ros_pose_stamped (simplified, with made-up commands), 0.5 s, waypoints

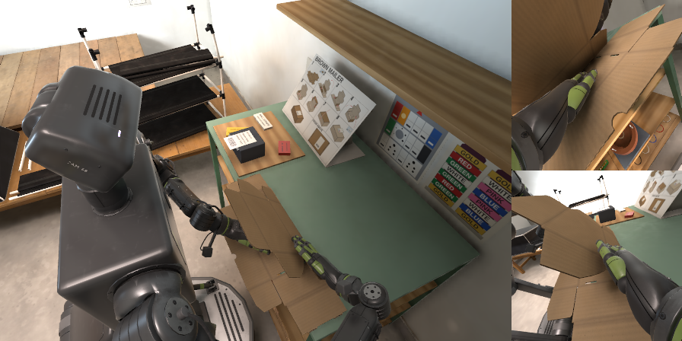R 362 -120 820, -72 33 -61, 34 93 10, 29, tips 56 104 75, 26 142 99, 4 154 100, -18 145 97, -41 121 86. L 307 34 739, 27 -13 -95, -86 42 -30, 29, tips 56 -104 74, 26 -143 97, 5 -154 102, -17 -144 98, -40 -123 85. Base. Camera 139 -376 1611, 26 62 -74, 92 -40 -1
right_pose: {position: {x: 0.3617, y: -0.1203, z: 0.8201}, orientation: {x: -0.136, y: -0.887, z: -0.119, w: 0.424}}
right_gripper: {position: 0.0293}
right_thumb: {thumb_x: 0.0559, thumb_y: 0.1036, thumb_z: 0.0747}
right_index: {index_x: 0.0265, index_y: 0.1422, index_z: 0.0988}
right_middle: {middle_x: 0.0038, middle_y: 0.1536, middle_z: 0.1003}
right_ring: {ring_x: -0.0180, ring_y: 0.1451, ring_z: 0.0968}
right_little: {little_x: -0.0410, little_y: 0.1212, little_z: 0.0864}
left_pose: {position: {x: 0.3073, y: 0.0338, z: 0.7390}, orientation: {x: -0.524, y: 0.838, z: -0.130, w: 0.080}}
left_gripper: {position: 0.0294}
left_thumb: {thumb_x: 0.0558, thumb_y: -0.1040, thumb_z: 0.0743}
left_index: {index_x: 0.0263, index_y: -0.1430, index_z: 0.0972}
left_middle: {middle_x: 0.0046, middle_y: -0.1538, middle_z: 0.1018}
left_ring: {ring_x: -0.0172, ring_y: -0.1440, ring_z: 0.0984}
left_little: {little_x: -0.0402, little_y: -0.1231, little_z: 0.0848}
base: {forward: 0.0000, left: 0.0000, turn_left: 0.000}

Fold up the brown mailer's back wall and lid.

right_pose: {position: {x: 0.3554, y: -0.1246, z: 0.7950}, orientation: {x: -0.105, y: -0.935, z: -0.104, w: 0.322}}
right_gripper: {position: 0.0281}
right_thumb: {thumb_x: 0.0562, thumb_y: 0.1038, thumb_z: 0.0740}
right_index: {index_x: 0.0265, index_y: 0.1436, index_z: 0.0963}
right_middle: {middle_x: 0.0048, middle_y: 0.1526, middle_z: 0.1027}
right_ring: {ring_x: -0.0186, ring_y: 0.1423, ring_z: 0.1001}
right_little: {little_x: -0.0402, little_y: 0.1218, little_z: 0.0860}
left_pose: {position: {x: 0.3039, y: 0.0357, z: 0.7265}, orientation: {x: -0.523, y: 0.844, z: -0.100, w: 0.060}}
left_gripper: {position: 0.0148}
left_thumb: {thumb_x: 0.0558, thumb_y: -0.1041, thumb_z: 0.0742}
left_index: {index_x: 0.0255, index_y: -0.1406, index_z: 0.0999}
left_middle: {middle_x: 0.0076, middle_y: -0.1398, middle_z: 0.1148}
left_ring: {ring_x: -0.0182, ring_y: -0.1401, ring_z: 0.1032}
base: {forward: 0.0001, left: 0.0000, turn_left: 0.000}
